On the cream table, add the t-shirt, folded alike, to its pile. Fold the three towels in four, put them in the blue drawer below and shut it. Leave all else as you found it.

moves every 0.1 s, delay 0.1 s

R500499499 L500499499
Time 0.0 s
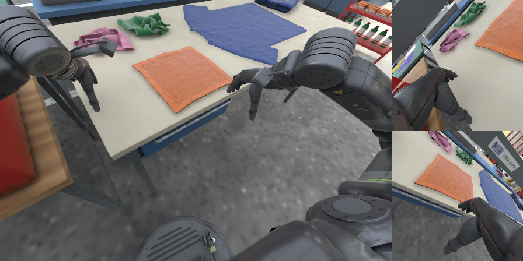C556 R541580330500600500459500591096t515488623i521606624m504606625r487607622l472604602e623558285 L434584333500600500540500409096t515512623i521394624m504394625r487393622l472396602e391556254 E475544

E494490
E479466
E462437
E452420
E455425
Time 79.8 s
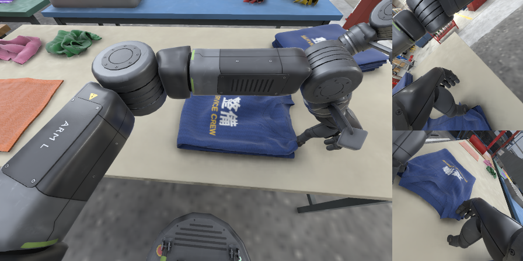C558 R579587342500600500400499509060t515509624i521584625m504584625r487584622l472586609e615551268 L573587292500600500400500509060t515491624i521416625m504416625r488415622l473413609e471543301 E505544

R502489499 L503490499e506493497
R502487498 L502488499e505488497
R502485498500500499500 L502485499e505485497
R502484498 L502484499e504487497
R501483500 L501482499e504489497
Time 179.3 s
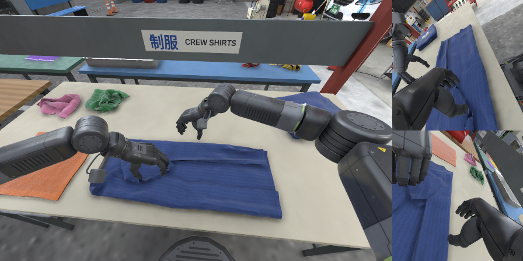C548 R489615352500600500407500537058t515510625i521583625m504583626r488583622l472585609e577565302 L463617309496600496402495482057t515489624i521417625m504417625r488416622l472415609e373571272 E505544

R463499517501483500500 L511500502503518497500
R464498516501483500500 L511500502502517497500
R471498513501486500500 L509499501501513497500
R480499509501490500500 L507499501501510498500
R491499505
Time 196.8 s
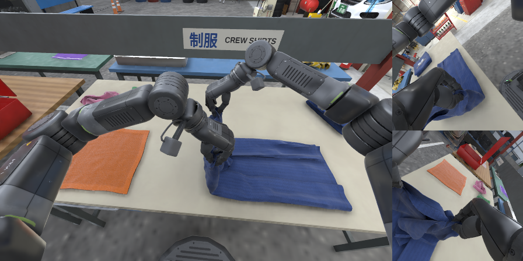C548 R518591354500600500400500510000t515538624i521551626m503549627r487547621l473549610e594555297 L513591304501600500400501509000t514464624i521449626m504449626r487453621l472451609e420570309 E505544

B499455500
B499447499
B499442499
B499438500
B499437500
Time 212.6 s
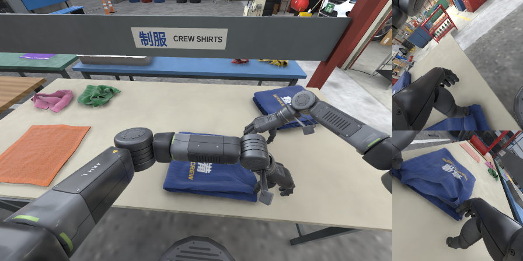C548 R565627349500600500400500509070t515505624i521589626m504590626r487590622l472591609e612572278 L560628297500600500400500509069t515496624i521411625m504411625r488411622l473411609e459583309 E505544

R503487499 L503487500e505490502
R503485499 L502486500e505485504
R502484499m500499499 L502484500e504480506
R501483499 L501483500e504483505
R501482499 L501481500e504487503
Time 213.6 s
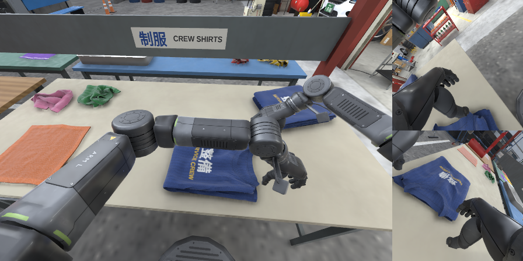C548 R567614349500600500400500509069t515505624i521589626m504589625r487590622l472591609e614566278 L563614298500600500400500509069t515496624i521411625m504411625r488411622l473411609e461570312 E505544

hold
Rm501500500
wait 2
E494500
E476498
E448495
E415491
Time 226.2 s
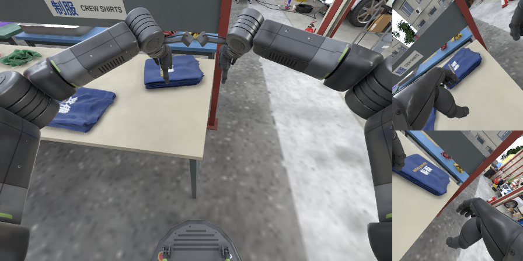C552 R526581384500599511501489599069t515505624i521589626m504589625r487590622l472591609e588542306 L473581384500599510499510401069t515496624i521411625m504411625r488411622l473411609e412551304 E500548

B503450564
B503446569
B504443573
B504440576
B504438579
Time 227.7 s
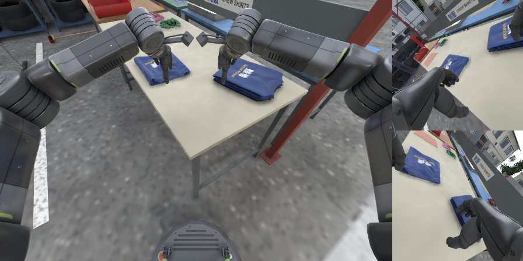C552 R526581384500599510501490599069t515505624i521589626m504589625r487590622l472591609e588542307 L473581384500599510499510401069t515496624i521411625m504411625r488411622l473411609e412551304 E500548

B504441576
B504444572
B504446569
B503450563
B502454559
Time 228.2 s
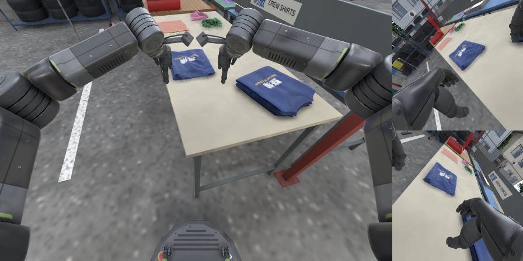C552 R525581384500599510501490599069t515505624i521589626m504589625r487590622l472591609e588542306 L473581384500599510499510401069t515496624i521411625m504411625r488411622l473411609e412551304 E500548

B502458554
B502462548
B501467542
B501473536
B501477529
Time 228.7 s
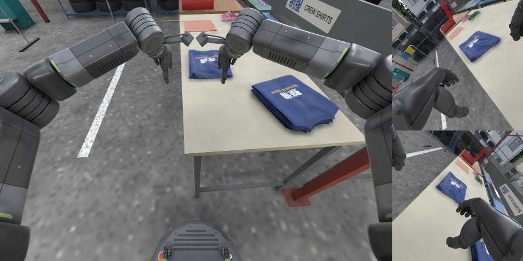C552 R525581384500599510501490599069t515505624i521589626m504589625r487590622l472591609e587542305 L473581384500599510499510401069t515496624i521411625m504411625r488411622l473411609e411551305 E500548

B500483522
B500488515
B500493508
B501495503
B504488500
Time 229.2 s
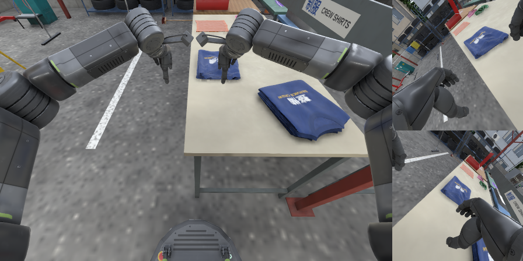C552 R525581384500599510501490599069t515505624i521589626m504589625r487590622l472591609e587542304 L473581384500599510499510401069t515496624i521411625m504411625r488411622l473411609e411551306 E500548

B509474500
B513459500
B516449500
B517444499
B517445500
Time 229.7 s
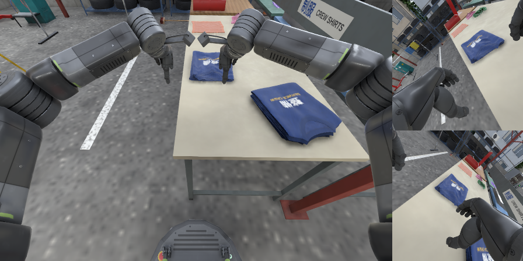C552 R527581384500599510501490599069t515505624i521589626m504589625r487590622l472591609e592542305 L474581384500599510499510401069t515496624i521411625m504411625r488411622l473411609e416550307 E500548

B515450500
B513460500
B508474500
B504489500
hold
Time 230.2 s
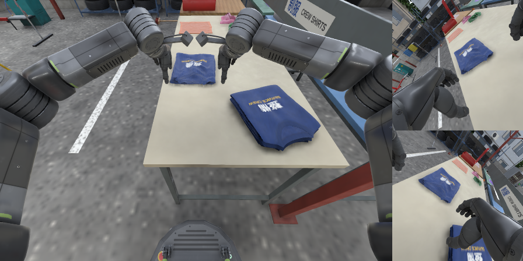C552 R524581383500599510501490599069t515505624i521589626m504589625r487590622l472591609e585542304 L472581384500599510499510401069t515496624i521411625m504411625r488411622l473411609e409550305 E500548

hold
hold
hold
hold
hold
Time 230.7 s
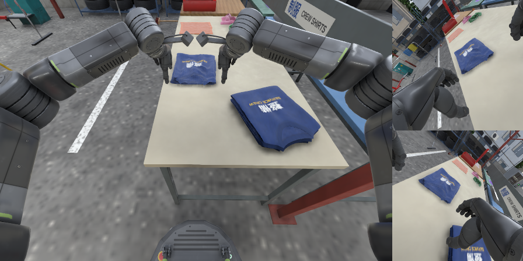C552 R526581384500599511501489599069t515505624i521589626m504589625r487590622l472591609e588542304 L473581384500599510499510401069t515496624i521411625m504411625r488411622l473411609e412551306 E500548

hold
hold
hold
hold
B503500500
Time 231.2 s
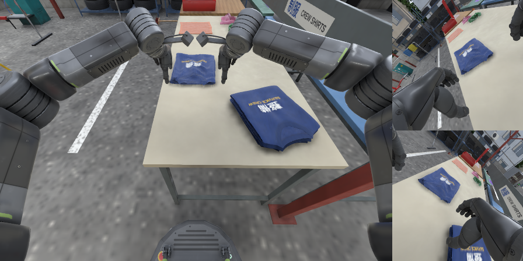C552 R526581383500599510501490599069t515505624i521589626m504589625r487590622l472591609e588542304 L473581384500599510499510401069t515496624i521411625m504411625r488411622l473411609e411550306 E500548

B512501499
B526502498
B538503498
B543503498
B541503498
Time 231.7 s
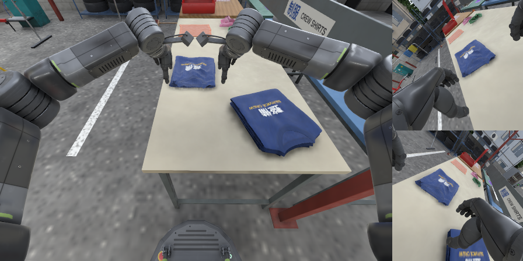C552 R525581384500599511501489599069t515505624i521589626m504589625r487590622l472591609e587542308 L473581385500599511499511401069t515496624i521411625m504411625r488411622l473411609e411551310 E500548

B533503498
B520502499
hold
hold
hold
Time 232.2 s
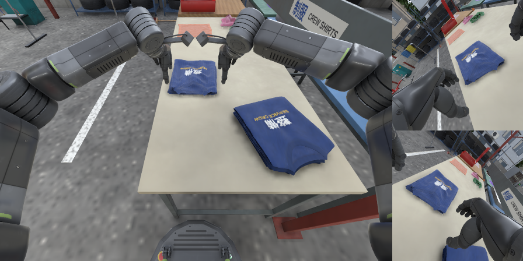C552 R526581382500599510501490599069t515505624i521589626m504589625r487590622l472591609e588541302 L473581383500599510499510401069t515496624i521411625m504411625r488411622l473411609e411550304 E500548

hold
hold
hold
hold
hold
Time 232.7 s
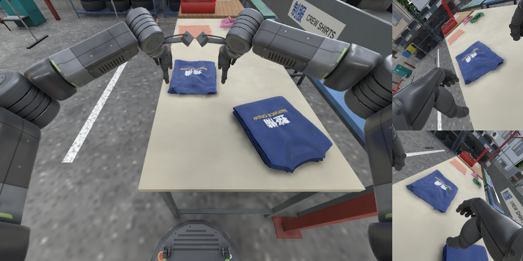C552 R525582384500599510501490599069t515505624i521589626m504589625r487590622l472591609e587542304 L473581384500600510499510400069t515496624i521411625m504411625r488411622l473411609e411550305 E500548

hold
hold
hold
R500503500e499511502 L500503500e502509502
R500509499e499525504 L500509499e503523503
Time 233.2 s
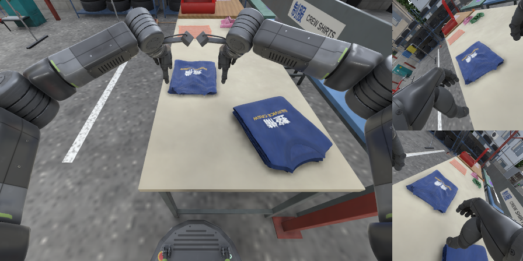C552 R526581384500599511501489599069t515505624i521589626m504589625r487590622l472591609e587543304 L473581384500599510499510401069t515496624i521411625m504411625r488411622l473411609e411551306 E500548

R500517499e499537506 L501517499e504534505
R500522500e499541507 L500522500e504539506
R500528500499500500500e499545507 L500527500499500500500e503543506
R500525500e499542507 L500525500e503540506
R500522499e499537507 L500522499e502535506
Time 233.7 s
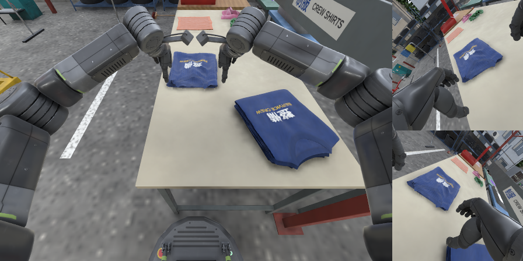C554 R526583380500600510501490600069t515505624i521589626m504589625r487590622l472591609e587552303 L473583381500600509499509400069t515496624i521411625m504411625r488411622l473411609e412559304 E500548

R500520499e500534507 L500520498e501533506
R500521499e499535507 L500520498e502533507
R500520499e499533508 L500520499e502531507
R500519499e499533508 L501520500e502531508
R500520499e499534508 L500520500e502533508
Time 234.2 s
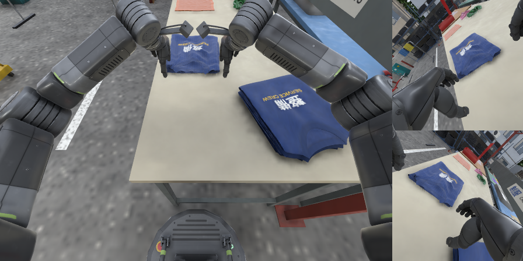C557 R525582373500600509501491600069t515505624i521589626m504589625r487590622l472591609e588559300 L473581373500600509500509400069t515496624i521411625m504411625r488411622l473411609e413566301 E500548

R500521499e498535509 L500520499e503533508
R499519499e498534509 L500519499e502532508
R500519498e498534509 L501519498e503532509
R500518499e498534509 L500518499e503533509
R500518499e497535510 L500517499e504533510
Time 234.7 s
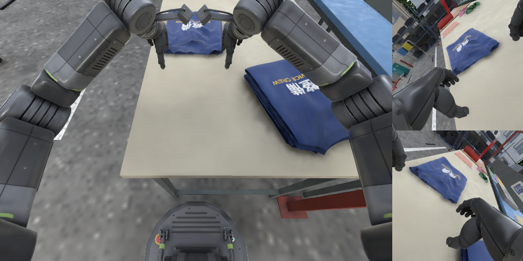C562 R525578365500600510501490600069t515505624i521589626m504589625r487590622l472591609e587563296 L473578365500600509500509400069t515496624i521411625m504411625r488411622l473411609e413568296 E500548

R500518499e495537511 L500518498e505535510
R500515498e494537511 L500515498e506535511
R500508497e493533512 L500509498e508531512
R500500497501500500500e492522509 L500500498501500500500e508520509
Re494512504 L500497498e506509504
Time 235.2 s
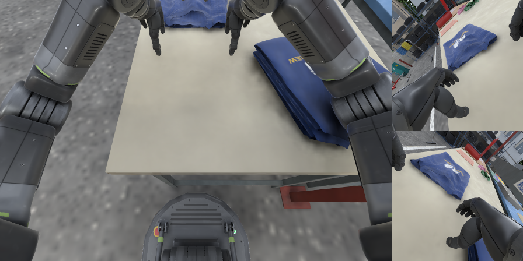C566 R525570355500599510501490599069t515505624i521589626m504589625r487590622l472591609e585564292 L473570355500600510500510400069t515496624i521411625m504411625r488411622l473411609e416569293 E500548

R500499499
hold
hold
hold
hold
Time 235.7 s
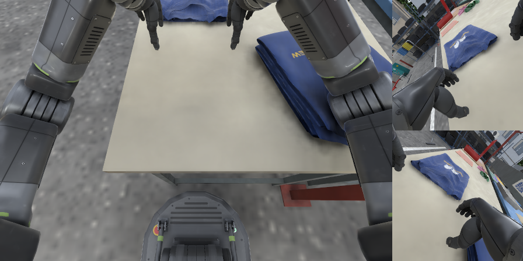C566 R525569355500599511501489599069t515505624i521589626m504589625r487590622l472591609e585564292 L473569355500599510500510401069t515496624i521411625m504411625r488411622l473411609e417569293 E500548

hold
Re508487500
R501500500e516474499
Re518466498
Re516464497
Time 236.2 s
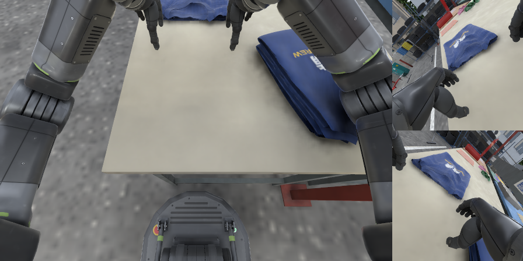C567 R525569354500600510501490600069t515505624i521589626m504589625r487590622l472591609e589556291 L473569355500600510500510400069t515496624i521411625m504411625r488411622l473411609e417568292 E500548

Re514466496
Re511466496
Re509466495 L500500499
Re506467495
Re505468494
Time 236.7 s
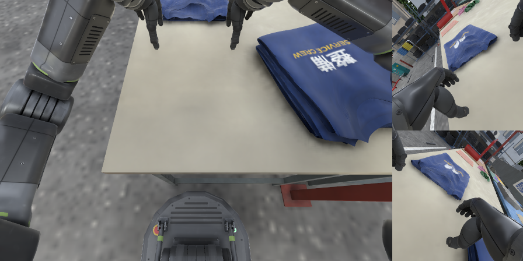C566 R525569354500599511501489599069t515505624i521589626m504589625r487590622l472591609e595538288 L472569355500599510500510401069t515496624i521411625m504411625r488411622l473411609e417568292 E500548

Re500467495
Re499467494
hold
Re498492499
R500500499
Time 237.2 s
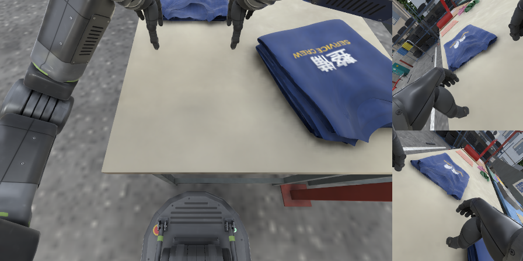C566 R525569354500599510501490599069t515505624i521589626m504589625r487590622l472591609e595525286 L473568355500599510500510401069t515496624i521411625m504411625r488411622l473411609e417568292 E500548

hold
hold
hold
Le496495500
Le487483500
Le481473499
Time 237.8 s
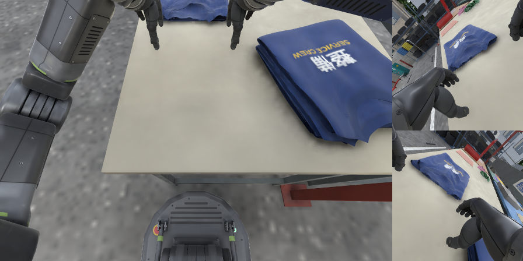C566 R525569354500599510501490599069t515505624i521589626m504589625r487590622l472591609e595525286 L473569355500599510499510401069t515496624i521411625m504411625r488411622l473411609e414565292 E500548

Le480470498
Le482468498
Le484469497
Le487468497
Le489467496
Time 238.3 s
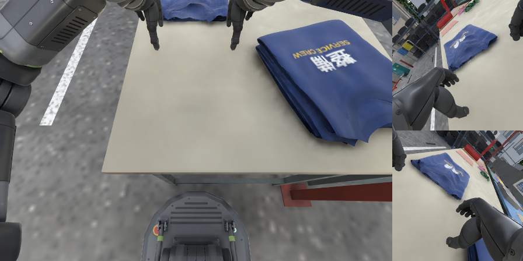C566 R525569354500599510501490599069t515505624i521589626m504589625r487590622l472591609e595525286 L473569355500599510500510401069t515496624i521411625m504411625r488411622l473411609e405549291 E500548

Le491467495
Le494467495
L500499499e496469495
Le497481496
hold
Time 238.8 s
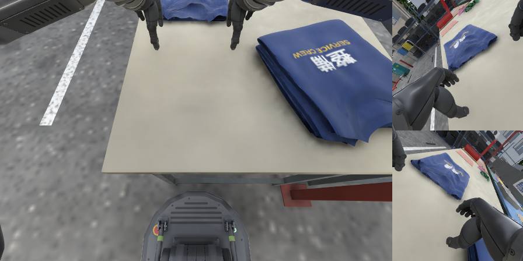C566 R525569354500599510501490599069t515505624i521589626m504589625r487590622l472591609e595525286 L473569355500599510500510401069t515496624i521411625m504411625r488411622l473411609e402535289 E500548

hold
L500499499
hold
L500499499
E497488
E492463
E485434
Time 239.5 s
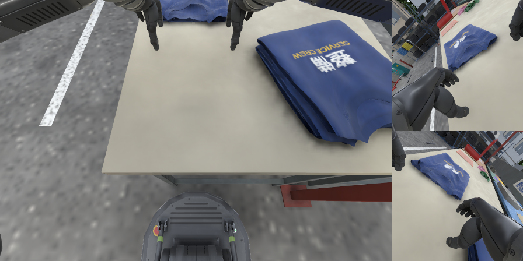C566 R525569354500599510501490599069t515505624i521589626m504589625r487590622l472591609e595525286 L472569354500599510500510401069t515496624i521411625m504411625r488411622l473411609e402533288 E500547

E482417
E483422
E489447
hold
hold
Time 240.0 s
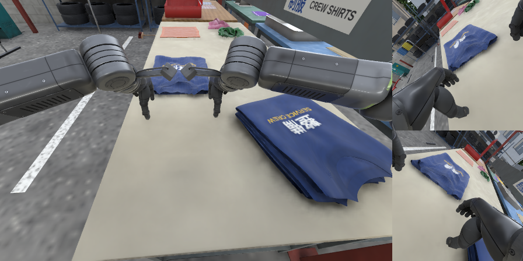C545 R515576350499599510493490599069t515505624i521589626m504589625r487590622l472591609e590532287 L463576347500599510507510401069t515496624i521411625m504411625r488411622l473411609e398540275 E495526

hold
hold
hold
hold
R499499507500499500500 L499499507500501500500
R497499515500498500500 L498499516500502500500
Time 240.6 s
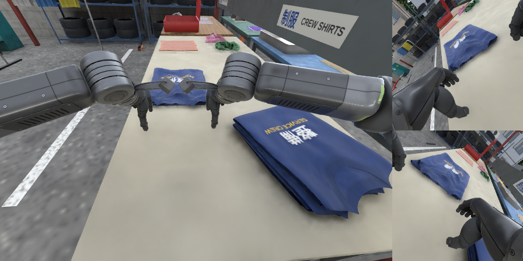C543 R515577351499599510492490599069t515505624i521589626m504589625r487590622l472591609e590533288 L462577347499599510507510401069t515496624i521411625m504411625r488411622l473411609e398541275 E495525

R494500525501497500500 L497500526501503500500
R492500533501496500500 L496500533501504500500
R492500536501495500500 L495499536501505500500
R492499536501495500500e477505509 L495499537501505500500
R492499535501495500500e474504509 L495499537501505500500
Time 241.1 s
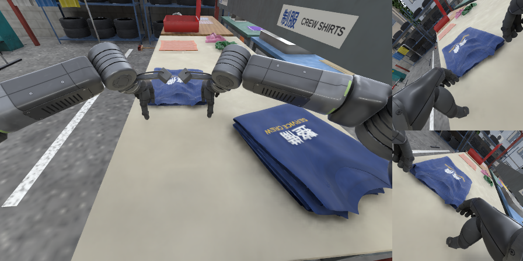C543 R511577368498599511485489598069t515505624i521589626m504589625r487590622l472591609e581536292 L460577364500599511500511401069t515496624i521411625m504411625r488411622l473411609e404543278 E495525

R491498536501495500500e470506509 L496499537501505500500
R491499537501495500500e466508509 L495500537502505500500
R492499535502496501500 L496500536502504500500
R494500529502496500500 L496499529501503500500
R496499520501497500500 L498498521501503501500
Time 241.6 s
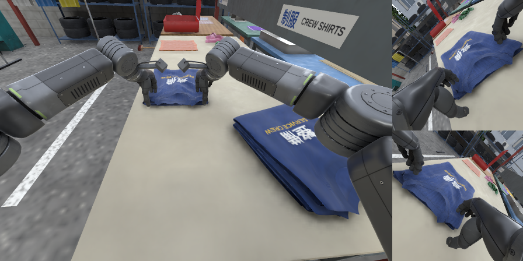C543 R507578386498599511477488597069t515505624i521589626m504589625r487590622l472591609e565539296 L458578383501599511492511401069t515496624i521411625m504411625r488411622l473411609e417544284 E495525

R497498510 L499498510
L500498502
hold
hold
hold
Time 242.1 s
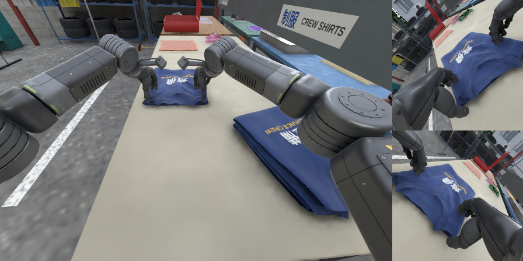C543 R506578389497599512475488596069t515505624i521589626m504589625r487590622l472591609e561540296 L458577386500599512490512401069t515496624i521411625m504411625r488411622l473411609e420545285 E495525

hold
hold
L501498498
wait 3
R501501500 L500502501
R501504501 L499505503
R500509501 L498509504
R500512501 L497511503
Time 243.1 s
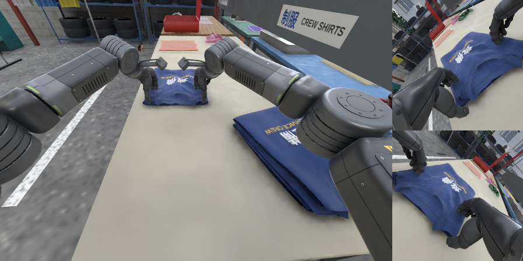C543 R507578390497599512476488596069t515505624i521589626m504589625r487590622l472591609e561541297 L458579387500599512490512401069t515496624i521411625m504411625r488411622l473411609e421545286 E495525

R500514500 L498514501
R501514499 L499514499
R501511499 L500511499
R501508498 L500508499
R500505498 L500505498
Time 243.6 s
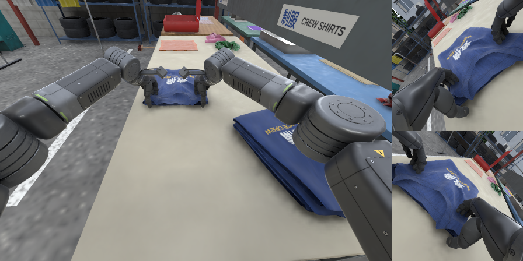C543 R507586390497599512476488596069t515505624i521589626m504589625r487590622l472591609e561545297 L457586388501599512490512401069t515496624i521411625m504411625r488411622l473411609e422549286 E495525

L500502498e502499501
Le503499501
hold
Rm499500501r501500500
hold
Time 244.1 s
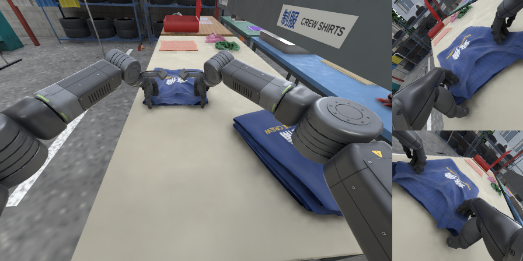C543 R506586391497599512476488596069t515505624i521589626m504589625r487590622l472591609e561545297 L457586388500599512490512401069t515495624i521411625m504411625r488410622l473411609e422549286 E495525

Lr499500499
Rt499499501
Rt500506501i500496500m500495500r500495500l500495501 Lt500495500i500506500m500505500r500505500l500504500
R500502500t500505500 L500502500r500506501l500504500
R500503501t500503500i500496500r499495500l500495500 L500502501t500495500i500506500m500505500l499502500
R500503502t500503500i500495500m500495500r499495500l500496500 L500502502t500495500i500506500m500505500r500505500l499498499
R500503502t500504500i500495500m500495500r500495500l500496500 L501502502t500495500m500505500r500505500l499497498
